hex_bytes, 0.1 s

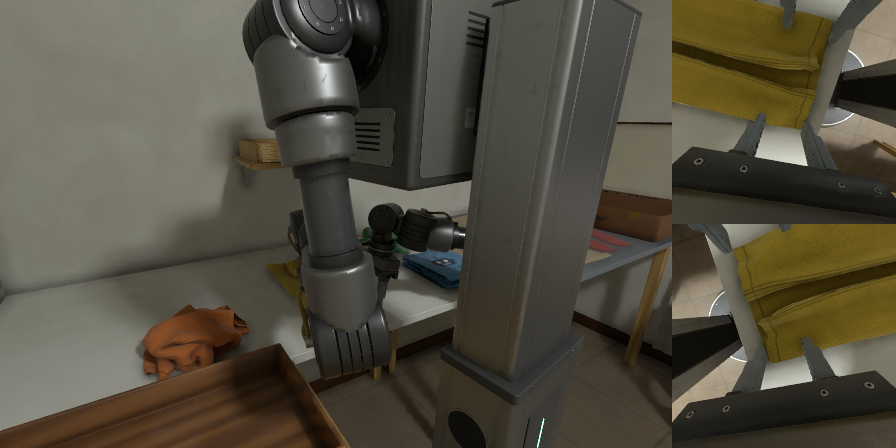R 90 435 786, -15 98 -8, -47 0 88, 49. L -25 419 723, 14 98 12, 52 3 -85, 50. Base. Camera 1234, 0 29 96, 100 0 0

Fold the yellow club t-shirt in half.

7F08038468008008008CE80682186F7D57F180B8C0800800800
